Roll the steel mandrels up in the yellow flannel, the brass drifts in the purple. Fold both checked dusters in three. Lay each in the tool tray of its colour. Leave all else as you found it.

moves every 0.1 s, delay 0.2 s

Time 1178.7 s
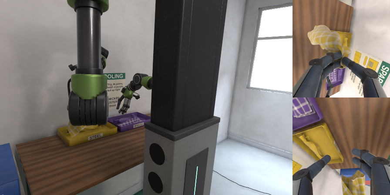C512 R462576510453588491543514411049t500466645i512533647m488533647e558532440 L419534474467587537440450562000t500510644i512493647m488493646e462534367

R498499496500512518500 L506492502
R498499496500511518500 L506492503
R497500496499509519500 L506492503499500499500
R496500496499508519500 L505493503
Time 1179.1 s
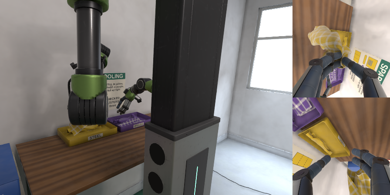C512 R461575510436577499527521406049t500466645i512533647m488533646e564530436 L420531475467587537440450562000t500510644i512493647m488493646e461534369

R496500497499507520500 L505493503
R496499497499506520500 L505493503
R496500496498504520500 L506492502
R496499496498503520500 L506492502
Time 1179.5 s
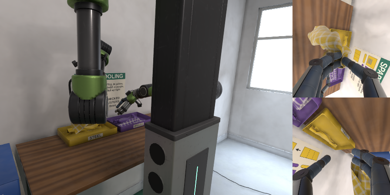C512 R459575509423564504515524404049t500466645i512533647m488533646e568528433 L422530476468587537439451563000t500510644i512493647m488493646e461534372

R495500497497503520500 L506492502
R495500497497502520500 L505492503
R494500497497501520500 L505492503
R494500497497499520500 L505492503
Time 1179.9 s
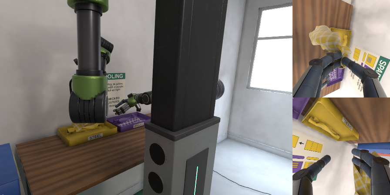C512 R457575508411546506506525403049t500466645i512533647m488533646e568528432 L423527477468587537439451563000t500510644i512493647m488493646e460535374

R494500497496497520500 L506493503
R493500496496496520500 L506493502499500499500
R493500496495495520500 L506492502
R492500496495494520500 L506492503
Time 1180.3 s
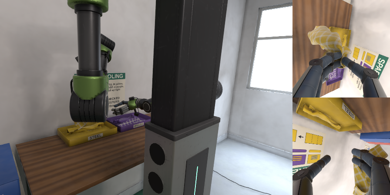C512 R455574508403523503502522402049t500466645i512533647m488533646e565529433 L425525478468587536439451563000t500510644i512493647m488493646e459535377

R491500496494493520500 L506492503
R491500497494492520500 L505492503
R490500497493491520500 L505492502
R490500497493489519500 L505493502
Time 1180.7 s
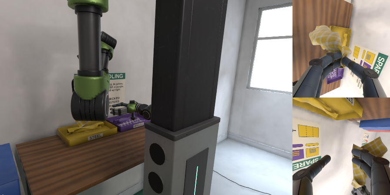C512 R452574507400503497503517402049t500466645i512533647m488533646e559532438 L427523479468588536439452563000t500510644i512493647m488493646e459535381

R489500496492487519500 L506493502
R489500496492486518500 L506493502
R489499496491484517500 L506492503
R489499497490484516500 L505492503
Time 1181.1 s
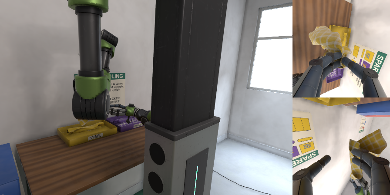C512 R449573506403481486512512401049t500466645i512533647m488533646e550534447 L428521480468588536439452563000t500510644i512493647m488493646e459535383

R489499497489483515500 L505493502499500499500
R490499497490485512500 L505494501
R492499498492487509500 L504495501
R495499498494490506500 L503496500
